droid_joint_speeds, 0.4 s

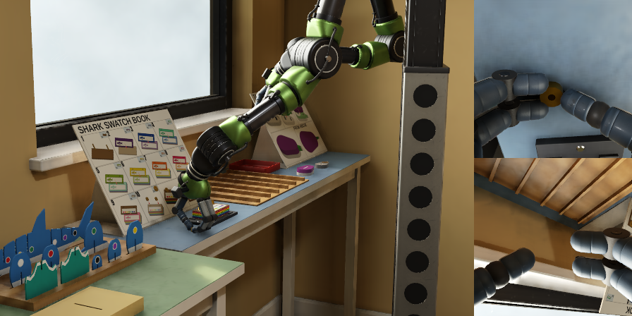R joints -37 -28 122 -51 -79 -62, 382 -132 1002, 50 15 -85, -39 92 -7, 27, tips 0 -22 129, 12 21 130, -12 22 130. L joints 38 10 50 48 -50 87, 443 419 760, 0 0 -100, 90 -44 0, 9, tips 0 15 129, 12 -12 131, -12 -10 131. Torso joints 811. Base. Camera -14 2164 1270, 19 -97 -18, -98 -20 0

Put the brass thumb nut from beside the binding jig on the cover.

[0.00, 0.00, 0.00, 0.00, 0.00, 0.00, 0.78, 0.000, 0.000, 0.000, 0.000, 0.000, 0.000, 0.000, 0.000, 0.000, 0.00, 0.00, 0.00, 0.00, 0.00, 0.00, 1.00, 0.000, -0.004, -0.001, 0.000, 0.000, 0.000, 0.000, 0.000, 0.000, 0.000, 0.000, 0.000, 0.000]
